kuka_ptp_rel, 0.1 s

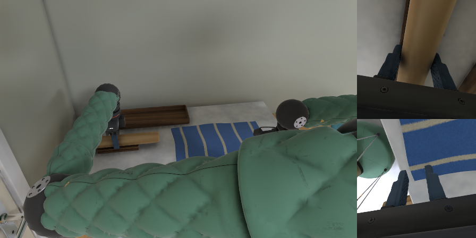R joints 56 28 -86 120 -123 94 7, 527 38 66, 0 0 -100, 99 -13 0, 28. L joints 44 51 -47 76 63 -86 -82, 837 557 33, 0 -1 -100, 99 -11 0, 46. Torso joints 846. Base. Camera -28 496 714, 80 -18 -57, -23 -97 -2

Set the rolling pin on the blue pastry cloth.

L: PTP_REL {A1 0.27, A2 0.45, A3 0.24, A4 1.01, A5 0.28, A6 -0.83, A7 0.46}
L: GRIP(35.6)
